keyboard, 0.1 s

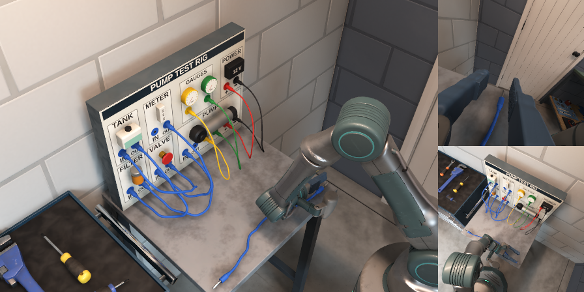R 311 1094 945, 67 32 67, 73 -9 -68, 42. Base. Camera 2057, 0 71 70, 100 0 0

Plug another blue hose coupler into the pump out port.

> d6 f9 e1
